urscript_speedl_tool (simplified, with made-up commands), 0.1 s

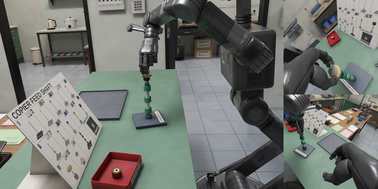R 104 203 1389, 14 91 -40, -95 0 -32, 26, tips 15 18 124, 15 75 125, 6 44 74, -10 40 66, -21 39 59. L 2 294 1075, 0 100 0, 23 0 97, 35, tips 16 -22 124, 23 -72 125, 6 -72 125, -10 -40 66, -21 -39 60. Base. Camera 540, -2 35 94, 100 6 0

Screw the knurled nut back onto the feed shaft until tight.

right: speedl(in_tool([-0.002, -0.005, -0.002, 0.00, 0.00, 0.00]), a=5)
right: rq_move(185)
right: set_thumb([0.000, 0.000, 0.000])
right: set_index([0.000, 0.000, 0.000])
right: set_middle([0.000, 0.000, 0.000])
right: set_ring([0.000, 0.000, 0.000])
right: set_little([0.000, 0.000, 0.000])
left: speedl(in_tool([-0.003, 0.005, -0.002, 0.00, 0.00, 0.00]), a=5)
left: rq_move(188)
left: set_thumb([0.000, 0.000, 0.000])
left: set_index([0.000, 0.050, 0.000])
left: set_middle([0.000, 0.000, 0.000])
left: set_ring([0.000, 0.000, 0.000])
left: set_little([0.000, 0.000, 0.000])
set_base([0.000, 0.000, 0.00])
